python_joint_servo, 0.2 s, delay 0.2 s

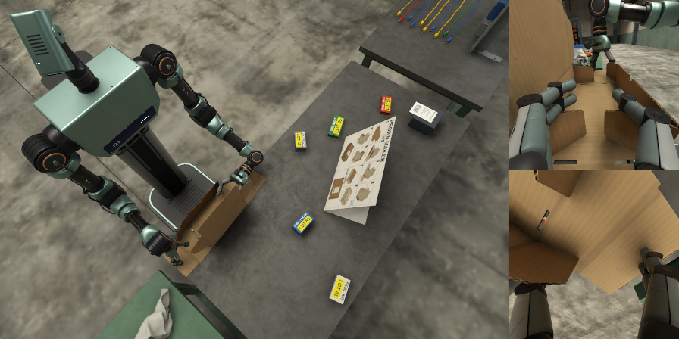R joints 3 -1 96 3 -103 44, 420 -218 824, -7 6 -100, 72 -69 -9, 126, tips 0 -75 146, 12 73 147, -12 75 146. L joints 9 8 59 94 -90 -27, 443 78 886, 5 -100 -7, -99 -4 -10, 52, tips 0 35 146, 12 -34 146, -12 -33 146. Torso joints 805. Base. Camera 860 -93 2093, -30 28 -91, 76 64 -6
right.servo_j([0.060, -0.011, 1.671, 0.055, -1.799, 0.771])
right.gripper.move(0.126)
right.move_thumb(0.000, -0.075, 0.146)
right.move_index(0.012, 0.073, 0.147)
right.move_middle(-0.012, 0.075, 0.146)
left.servo_j([0.160, 0.143, 1.029, 1.648, -1.571, -0.476])
left.gripper.move(0.052)
left.move_thumb(0.000, 0.035, 0.146)
left.move_index(0.012, -0.034, 0.146)
left.move_middle(-0.012, -0.033, 0.146)
torso.move(0.805)
base.move(0.000, 0.000, 0.000)

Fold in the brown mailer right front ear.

right.servo_j([0.129, -0.038, 1.596, 0.154, -1.810, 1.156])
right.move_thumb(0.000, -0.075, 0.145)
right.move_index(0.012, 0.075, 0.147)
right.move_middle(-0.012, 0.074, 0.147)
left.servo_j([0.165, 0.143, 1.005, 1.650, -1.574, -0.482])
left.gripper.move(0.053)
left.move_thumb(0.000, 0.036, 0.146)
left.move_index(0.012, -0.034, 0.147)
left.move_middle(-0.012, -0.033, 0.147)
